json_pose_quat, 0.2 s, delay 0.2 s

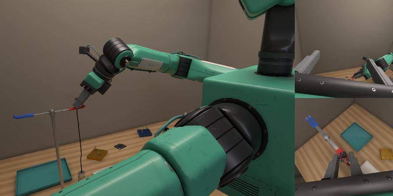R 527 272 368, 49 43 -76, 66 -75 0, 23. L 384 554 692, 80 -60 -7, -60 -80 -3, 110. Base. Camera -80 553 567, 69 -67 -28, -70 -72 0
{"right": {"position": [0.527, 0.272, 0.368], "rotation": [0.125, -0.878, -0.330, -0.324], "gripper": 0.023}, "left": {"position": [0.384, 0.554, 0.692], "rotation": [0.206, 0.691, -0.240, 0.650], "gripper": 0.110}, "base": [0.000, 0.000, 0.000]}

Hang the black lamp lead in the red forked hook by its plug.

{"right": {"position": [0.526, 0.272, 0.369], "rotation": [0.124, -0.878, -0.331, -0.323], "gripper": 0.046}, "left": {"position": [0.385, 0.554, 0.692], "rotation": [0.206, 0.691, -0.241, 0.650]}}
